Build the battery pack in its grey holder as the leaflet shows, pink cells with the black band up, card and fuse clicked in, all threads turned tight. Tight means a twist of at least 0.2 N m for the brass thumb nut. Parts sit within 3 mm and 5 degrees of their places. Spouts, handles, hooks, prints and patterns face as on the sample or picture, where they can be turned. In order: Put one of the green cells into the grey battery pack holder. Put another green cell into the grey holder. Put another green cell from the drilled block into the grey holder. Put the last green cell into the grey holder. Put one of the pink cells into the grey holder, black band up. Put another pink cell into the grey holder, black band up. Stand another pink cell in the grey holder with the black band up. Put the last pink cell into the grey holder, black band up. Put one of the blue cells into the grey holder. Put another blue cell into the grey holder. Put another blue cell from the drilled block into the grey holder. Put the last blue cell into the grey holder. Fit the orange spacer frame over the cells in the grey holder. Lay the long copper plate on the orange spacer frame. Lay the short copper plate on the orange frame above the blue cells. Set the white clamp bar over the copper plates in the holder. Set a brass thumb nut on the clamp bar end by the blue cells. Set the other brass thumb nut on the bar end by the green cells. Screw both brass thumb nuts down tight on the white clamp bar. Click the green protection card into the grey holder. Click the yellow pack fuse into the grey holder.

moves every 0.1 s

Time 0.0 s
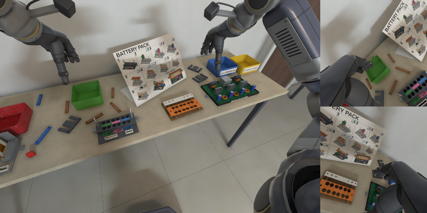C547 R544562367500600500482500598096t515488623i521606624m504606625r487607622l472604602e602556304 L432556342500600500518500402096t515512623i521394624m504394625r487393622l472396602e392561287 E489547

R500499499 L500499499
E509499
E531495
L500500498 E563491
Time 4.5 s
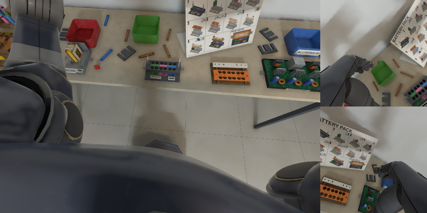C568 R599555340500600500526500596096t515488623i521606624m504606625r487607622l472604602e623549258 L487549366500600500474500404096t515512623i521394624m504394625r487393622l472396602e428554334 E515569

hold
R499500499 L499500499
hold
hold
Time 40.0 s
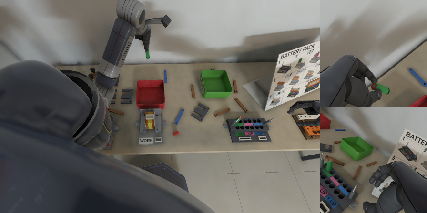C560 R642633313469594511464477590040t515519625i524574626m506574625r490540566l479539560e614586233 L487606389499600500491500400005t515467624i516440625m507455563r490457556l478458551e442608323 E534560

L550500480500507499500
L548501478500506499500e519498508
L547502476500506500500
L547502476500506500500
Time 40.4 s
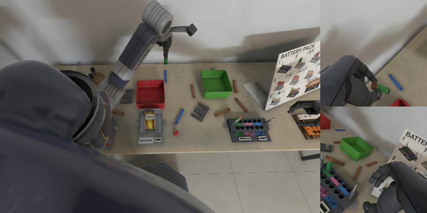C560 R642632312468594511464477590040t515519625i524574626m506574625r490540566l479539560e614586233 L508606379500600500481500402005t515467624i516440625m507455563r490457556l478458551e450607326 E534560

L547502474500506499500
L546503472500506499500
L544504472500506500500e524496504
L543505471499505500500e524495504
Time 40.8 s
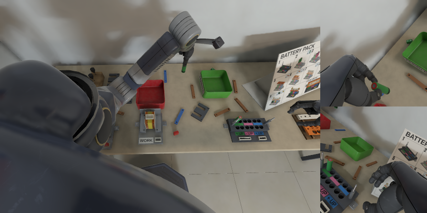C560 R642633313468594511464477590040t515519625i524574626m506574625r490540566l479539560e614586233 L529608367500600500472500404005t515467624i516440625m507455563r490457556l478458551e461607328 E534560

L543505469499505499500e526496502
L542506468500505499500
L541506468500504500500
L541506466500504500500
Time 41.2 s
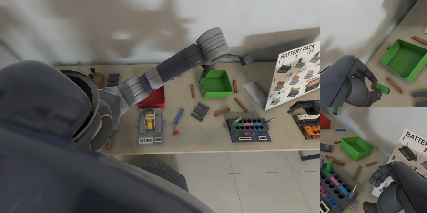C560 R642633312468594511464477590040t515519625i524574626m506574625r490540566l479539560e614586233 L548611353500600500466500406005t515467624i516440625m507455563r490457556l478458551e473605327 E534560

L540507465500504500500
L539508465500504499500e528494495
L538507465500504499500
L538507465500504499500
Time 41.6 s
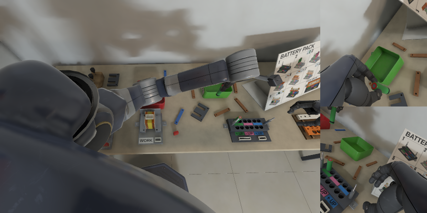C560 R642633313468594511464477590040t515519625i524574626m506574625r490540566l479539560e613586233 L564614339500600500461500408005t515467624i516440625m507455563r490457556l478458551e486603325 E534560

L538508464500504500500
L538508464500504500500
L538507465500504499500e531489487
L537509465500504499500e529489486
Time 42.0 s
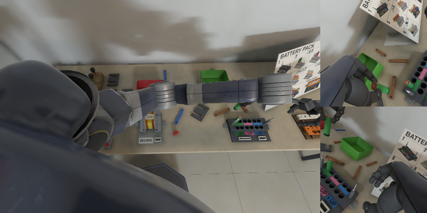C560 R642633313468594511464477590040t515519625i524574626m506574625r490540566l479539560e613586234 L583618322500600500455500411005t515467624i516440625m507455563r490457556l478458551e500600319 E534560

L535514467500504499500
L527525475
L517536485500502499500
L507544493
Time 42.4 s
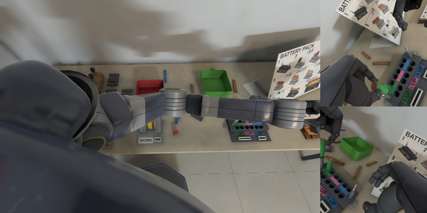C560 R641633313468594512464477590040t515519625i524574626m506574625r490540566l479539560e613586234 L594631312500600500451500413005t515467624i516440625m507455563r490457556l478458551e508599312 E534560

L500544499
L498534501
L498521501
L498509500e500499501
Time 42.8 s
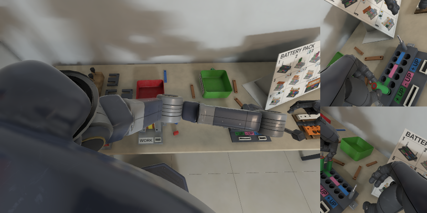C560 R642632313468594511464477590040t515519625i524574626m506574625r490540566l479539560e613586233 L595644312500600500451500413005t515467624i516440625m507455563r490457556l478458551e505604308 E534560

L498502500e501497502
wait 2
L498499500500500500500
hold
L498499500
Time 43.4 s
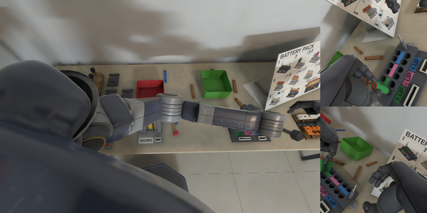C560 R642633313468594511464477590040t515519625i524574626m506574625r490540566l479539560e613587234 L594645312500600500451500413005t515467624i516440625m507455563r490457556l478458551e505604309 E534560

L497499501
hold
hold
hold
L498501499
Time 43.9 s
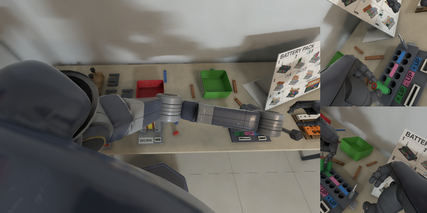C560 R642633313468594511464477590040t515519625i524574626m506574625r490540566l479539560e613586234 L594645313500600500451500413005t515467624i516440625m507455563r490457556l478458551e504604309 E534560

L498503499501500500500
L499505499
L499505499
L498505500
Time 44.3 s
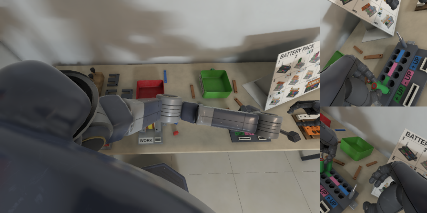C560 R642633313468594511464477590040t515519625i524574626m506574625r490540566l479539560e613586234 L594648313500600501451501413005t515467624i516440625m507455563r490457556l478458551e504605309 E534560

L498504500500500499500
L498504500
L499504499
L499505499
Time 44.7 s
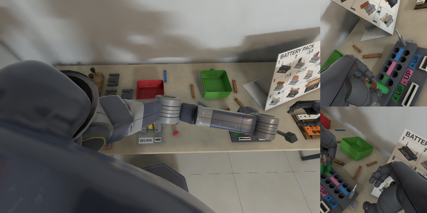C560 R642633313468594511464477590040t515519625i524574626m506574625r490540566l479539560e613586234 L594650313501600501451501413005t515467624i516440625m507455563r490457556l478458551e504606308 E534560

L499505500
L498503500
hold
hold
Lt502488497i502513496
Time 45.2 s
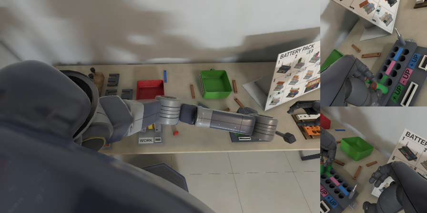C560 R642633313468594512464477590040t515519625i524574626m506574625r490540566l479539560e613586234 L594651313501600501451501413005t515467624i516440625m507455563r490457556l478458551e503606308 E534560

L499499500t501494499i501506499
Lt500501500i500499500
L498497500t500502500i500498500
L498489500t500503500i500497500
L498478500
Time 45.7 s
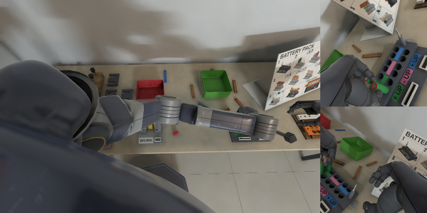C560 R642633313468594511464477590040t515519625i524574626m506574625r490540566l479539560e613586234 L594649313501600501451501413009t515470624i516438626m507455563r490457556l478458551e503606308 E534560

L498464500i500499500
L496455503500499500500i500498500m500501505r500502503l501502502
L488457511500498500500m500501504r500503504l500501503e501488514
L478465521500497500500m500501508r500501505l501502506e492493518
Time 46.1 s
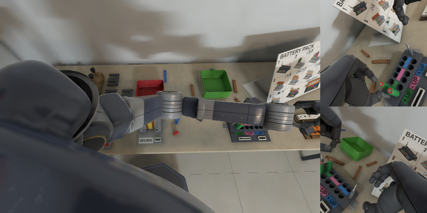C560 R642633313468594512464477590040t515519625i524574626m506574625r490540566l479539560e613586234 L592632315501600501453501412010t515471624i516435626m507456566r490459558l479459553e505602312 E534560

L470474530500496500500m500500505r500501503l500501504e483500518
L465481535500495501500t500501500m500500503r500500502e478503517
L463484537500495501500m500500502r500500502l500500502e477503516
L464483536500495500500m499500502r500500502e476502515
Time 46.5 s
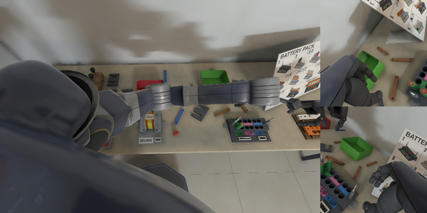C560 R642633313468594511464477590040t515519625i524574626m506574625r490540566l479539560e613586233 L578623330501600501459501409011t515472624i516435626m507456571r490459562l478460557e495603320 E534560

L464483536500495500500r500500502e477501514
L464483536500494500500m500500502r500500502l500500502e478500513
L464483536500494500500m500500502r500500502
L464483536500495501500m500500502r500500502
